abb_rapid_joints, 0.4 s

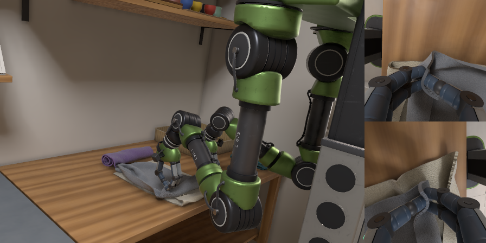R joints -25 -8 127 -15 -90 -155, 392 -99 52, -15 0 -99, -99 8 15, 0, tips 0 -5 141, 12 6 144, -12 6 145. L joints -23 -8 126 -15 -90 -156, 400 107 52, -14 0 -99, 99 8 -14, 0, tips 0 5 141, 12 -8 144, -12 -7 144. Torso joints 588. Base. Camera -284 892 533, 62 -75 -23, -74 -66 13
T_ROB_R: MoveAbsJ [-25.0,-8.3,126.8,-15.5,-90.5,-154.9], vmax, fine, tool0;
T_ROB_R: g_MoveTo 0.0;
T_ROB_R: Set_thumb [0.0,-5.0,141.5];
T_ROB_R: Set_index [11.5,5.9,144.4];
T_ROB_R: Set_middle [-11.5,5.6,144.6];
T_ROB_L: MoveAbsJ [-23.1,-7.8,126.4,-14.7,-89.9,-156.3], vmax, fine, tool0;
T_ROB_L: g_MoveTo 0.0;
T_ROB_L: Set_thumb [0.0,5.1,141.3];
T_ROB_L: Set_index [11.5,-7.7,144.2];
T_ROB_L: Set_middle [-11.5,-7.4,144.3];
Set_torso [587.9];
Set_base [0.0,0.0,0.0];

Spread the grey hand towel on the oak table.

T_ROB_R: MoveAbsJ [-21.3,-1.4,118.7,-11.7,-94.5,-158.0], vmax, fine, tool0;
T_ROB_R: Set_thumb [0.0,11.5,132.5];
T_ROB_R: Set_index [11.5,-8.4,137.4];
T_ROB_R: Set_middle [-11.5,-9.1,137.4];
T_ROB_L: MoveAbsJ [-20.1,-1.2,118.4,-11.5,-94.1,-159.0], vmax, fine, tool0;
T_ROB_L: Set_thumb [0.0,-10.6,132.1];
T_ROB_L: Set_index [11.5,7.1,137.1];
T_ROB_L: Set_middle [-11.5,6.8,137.5];
Set_base [0.0,-0.1,0.0];
